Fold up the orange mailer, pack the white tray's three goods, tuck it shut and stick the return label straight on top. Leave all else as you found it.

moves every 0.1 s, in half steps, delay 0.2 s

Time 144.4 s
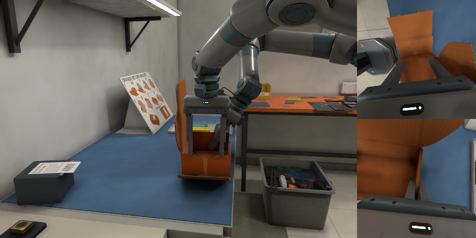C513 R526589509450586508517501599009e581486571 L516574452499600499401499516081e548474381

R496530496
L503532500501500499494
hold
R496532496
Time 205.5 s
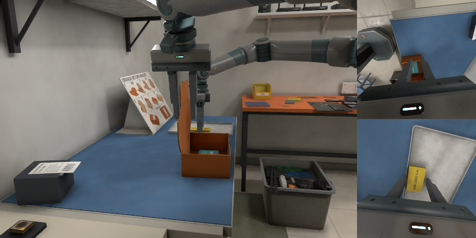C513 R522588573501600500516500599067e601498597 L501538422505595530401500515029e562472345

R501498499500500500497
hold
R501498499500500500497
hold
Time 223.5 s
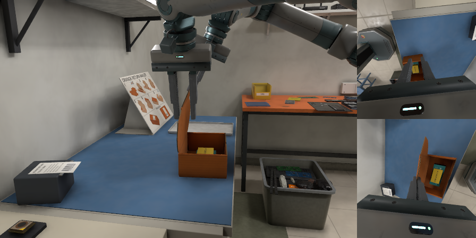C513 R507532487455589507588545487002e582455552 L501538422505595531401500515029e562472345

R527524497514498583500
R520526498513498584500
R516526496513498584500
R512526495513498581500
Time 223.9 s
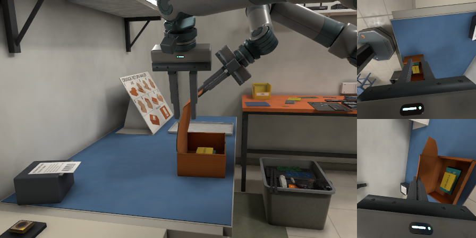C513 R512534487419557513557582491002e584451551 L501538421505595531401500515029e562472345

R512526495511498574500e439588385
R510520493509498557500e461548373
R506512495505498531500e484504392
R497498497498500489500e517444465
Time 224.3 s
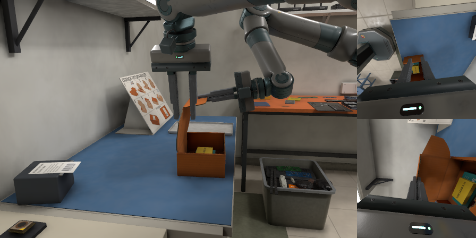C513 R514538487402512515512599498002e573467537 L501538422505595530401500515029e562472346

R490486501492500450510
R486480502487500422500e565394614
R487474504485500407523e568426650
R487464501484498406500e557468649
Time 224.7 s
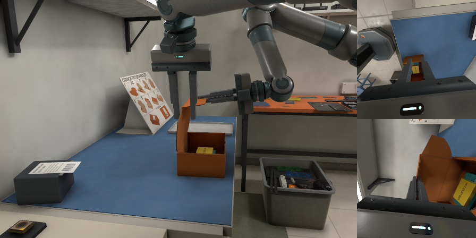C513 R513538487403519516519598497013e574461527 L501538422505595531401500515029e562472346

R492456497481496409503e539500625
R509438492482494424500e531500583
R532422490485496440500
R540434520488496454500
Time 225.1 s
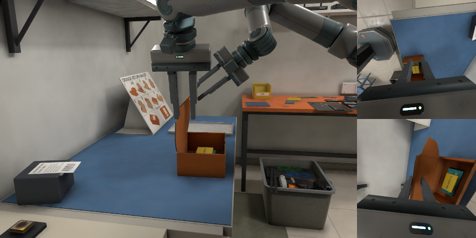C513 R510533487426566513566575490030e583452550 L501538422505595531401500515029e562472345

R536460559486496458500
R526490599483496461500
R517504618482496460500 L501498507
R513512619482496460500 L496502523496500501500
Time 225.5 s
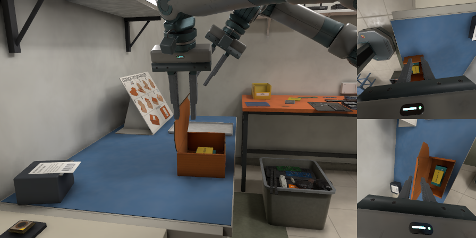C513 R515523491448585506584553487030e589450560 L501538421505595531401500515029e562472345

R507518613480496458500 L491504544491500503500
R496534599480496458500 L488506560486498502500
R480556584480496458500 L486508570484498504500
R467570564482496460500 L486508570484498504500
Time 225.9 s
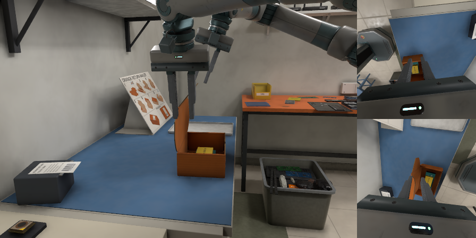C513 R516526511469595495594530484030e594458576 L500539425504596528401500515029e561472348

R462574547486496464500 L486508565486498502500
R468560527490498474500 L490504551489500502500
R480540516493498484500 L495502532
R491520508497500491500 L499498517
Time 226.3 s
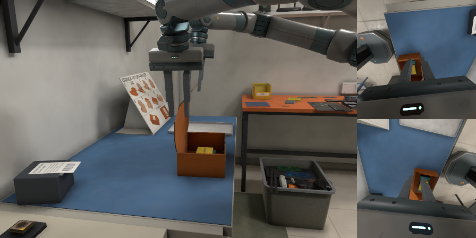C513 R511537521492599485599506485030e590470578 L497541437503598519401500514029e555469361

hold
R500500500500500500500
R501500501
hold
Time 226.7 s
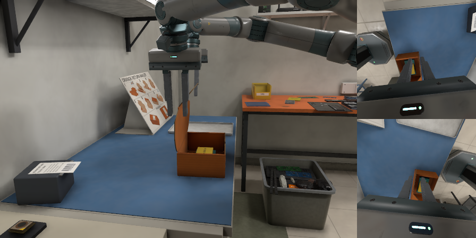C513 R508541523497598483599500485030e586475575 L496541440502598517401500514029e554469366

hold
hold
hold
R499528499500504503500e494510497 L498498504500502506500
R494556497501508507492 L493504510500504508500
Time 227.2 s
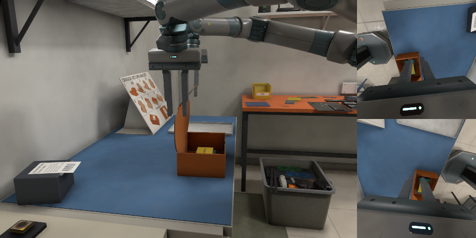C513 R508541523497598483599500485030e586475575 L496541440502598517401500514029e554469366

R495564494 L494530514e491512514
R497550494501506504500 L497558517500504503493e487524518
R499528496 L499564514
L501552507
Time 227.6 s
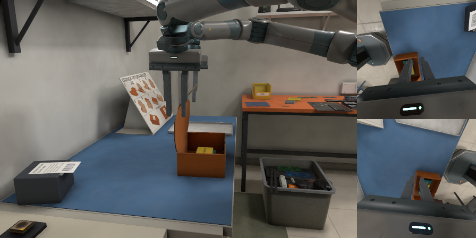C513 R508548523494598483598503482022e586477576 L495542441499599517401497516029e553469367

L503528503501500501500
R504498499500500500478 L504510502501500501478
hold
R503498500
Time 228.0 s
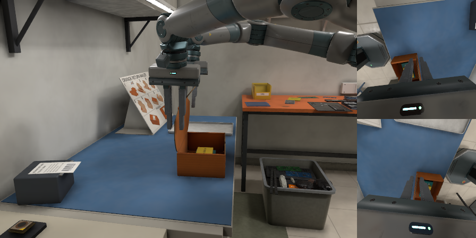C513 R507552522493598484598503481022e585479576 L494551443499599517402497517022e552472368

hold
R503498500500502500500 L504498502500498500500
R509498497499518501500 L511500500500482500500
R517498495497538500500 L521500499501460499500
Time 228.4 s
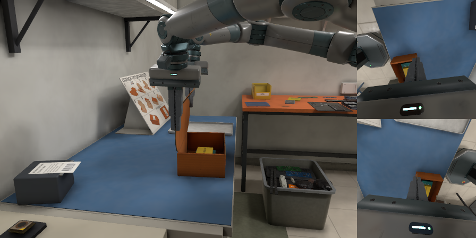C513 R507552522493598484598503481002e585479576 L494552443499598518401496516002e552473368

R529498490497564500500 L534500501501434499500
R536498483497586500500 L544500506503412497500
R539498475496600498500 L548500513503398497500e517452501
R538498467496606498500 L549500520503390497500e515444519
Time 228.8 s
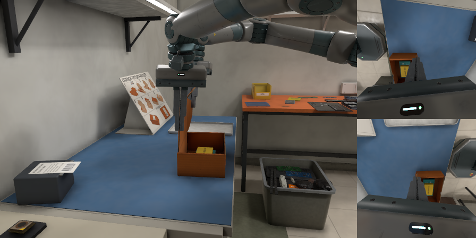C513 R510552521489598485591504458002e587477578 L498552443495598518400496492002e553471365

R533498462496606498500 L546498529503388497500e511438541
R527498456496606498500e488450454 L543498534503388497500e508440558
R519498453497606497500 L535498538503388497500e503448574
R515498451497606497500 L530498544503390497500e493472575
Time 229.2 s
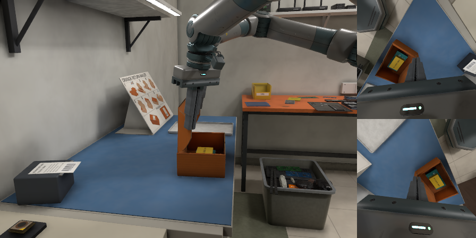C513 R515552516482598492551502414002e590470579 L505552446486598514424498435002e557462366

R507498455497596497500 L520498542501398499500e489484576
R503498459499582499500 L514498539501414499500e490488572
R504500472498556504500 L512500524503440503500e494492549
R511504482500530511500 L514504512502468511500e498496521
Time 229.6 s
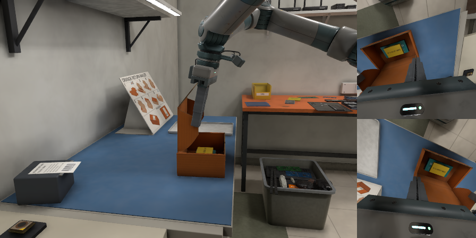C513 R517552509481598501495500400002e587462569 L509552453481598504475499403002e557454377

R520512489503512524500 L521514499505486526500e499506490
R531522493507504540500 L531524495506496541500e497516473
R537530493509500551500e514468495 L537532493507498551500e494522479
R540538496509500554500e503482489 L538538494508500555500
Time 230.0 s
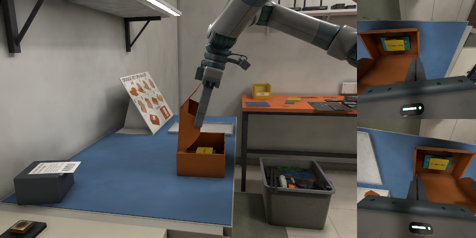C513 R519553506472596506477499403002e586458564 L511553455472596502494501400002e557452381

R540544496509500557500e483522491 L536544494508500558500e473550512
R537550496508500558500e460582504 L534550496508500558500e456596517
R531552495508500558500e449622509 L530550497509498557500e446634518
R524548494505502550500 L524548499508498550500e448638521
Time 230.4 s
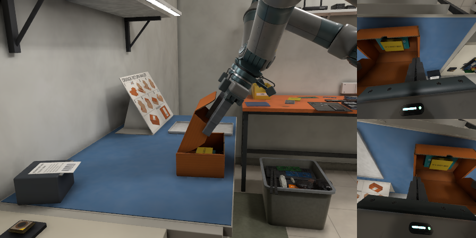C513 R524559505443581511478497402002e588454563 L517560454442581507493503400002e555456378

R519538494503502535500 L517536501507498537500
R513524496501502518500 L513522502
hold
R507506499
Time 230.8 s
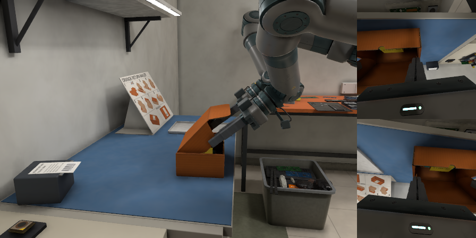C513 R528566505422561513479494402002e580472563 L520567454421561510492506401002e547477381

hold
hold
R504504499500500497518
hold
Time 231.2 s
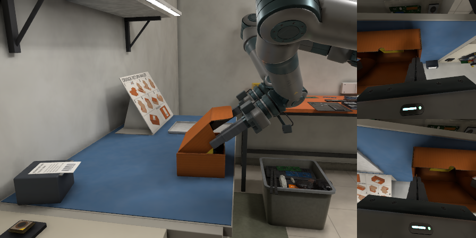C513 R528567504420559513479494402002e579475562 L521568454420559510492507401002e546480383

R501500501
hold
R504496502
R524480497500500494500
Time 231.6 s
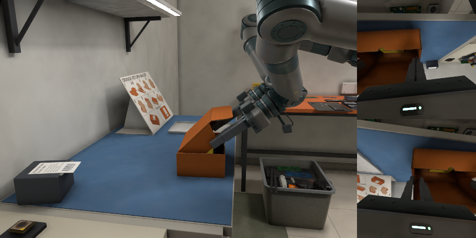C513 R528568504421560513479494402020e578476562 L521568454420559510492507401002e546480383

R547464495498500489500
R554462505498500486500e525456518
R544472524498500486496e534458537
R522480556492496483500e565462584
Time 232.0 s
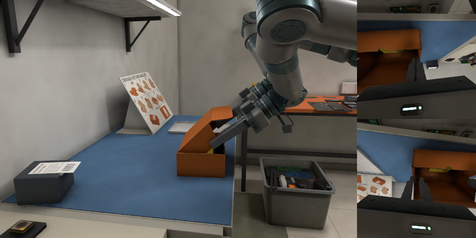C513 R533564504423563513479494402020e580473563 L521568454420559510492507401002e546480383

R500480585482492478495e605470637
R470478594474488475500e626496659
R442474584470488473497e619526649
R416470559470486473500e583528598
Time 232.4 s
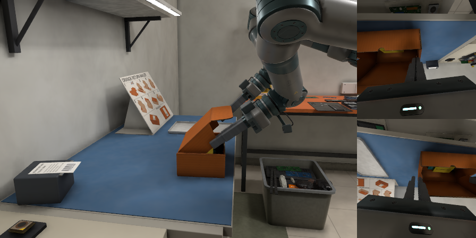C513 R536561513431572508480491402011e589466575 L521568454420559510492507401002e546480383

R395470534470486473500e539510542
R390474496468486472500
R392478461467486473494 L500502497
R411486419466484472500
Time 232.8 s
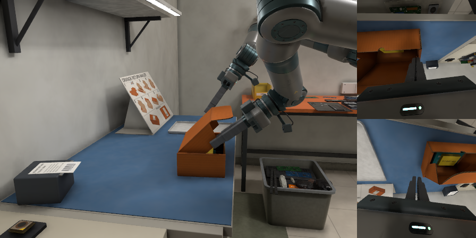C513 R522558523444582490485478404006e604469593 L521567454420560510493506400002e546480383

R432498391467484473500
R452506372467486473500
R465512366468486475500
R472516365470486473500
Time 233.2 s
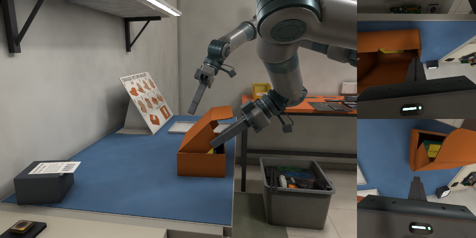C513 R507556510460587470488463408000e596471586 L521567454420560510492506400002e546480383

R478518368471486475500
R497524399478490482500
R516530441 L500502500499500499518
R524526475
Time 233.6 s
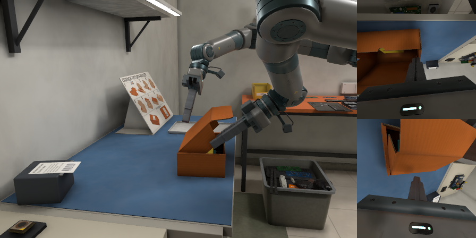C513 R502559489476585454488450414000e584483575 L521567454420560510492506401002e546480383

R521518494 L503498500
R519514496e499502499 L524480497499500496500
R511510498 L546464490498500489500
R509508497501500499500 L549462479498500486500
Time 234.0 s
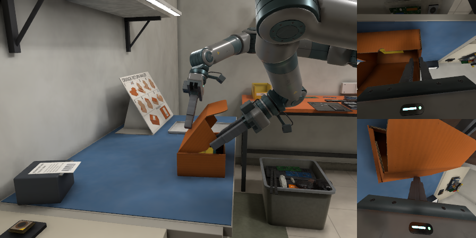C513 R505563484478584450488447416000e581487573 L521568454421560510492506400020e546480383

L537472463498500486495e519462455
L516470438503502483500e535458397
L504456417511506476493
L504428419515508472500e585466301
